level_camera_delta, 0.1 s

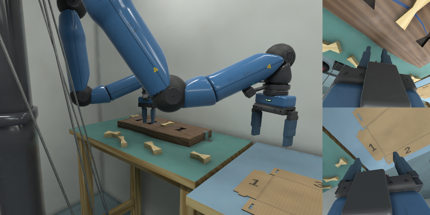R 322 193 594, 0 100 0, 43 0 -90, 94. L -60 266 1046, 1 100 1, 96 0 -30, 33. Base. Camera 352, 0 18 98, 100 -1 0

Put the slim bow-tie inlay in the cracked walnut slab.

R500500500 L453501457499473500500 B500500500
